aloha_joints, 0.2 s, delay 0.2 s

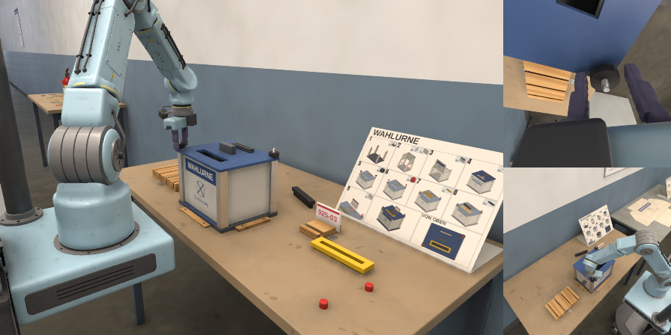R joints -54 32 -18 109 1 48 75, 423 313 1011, 0 -1 -100, -86 -51 0, 40. Torso joints 588. Camera -97 -738 1297, 58 76 -31, 80 -60 1
[-0.939, 0.563, -0.307, 1.900, 0.021, 0.836, 1.314, 0.56, 0.588]

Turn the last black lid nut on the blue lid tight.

[-0.788, 0.537, -0.047, 1.916, -0.192, 0.808, 0.606, 0.56, 0.588]
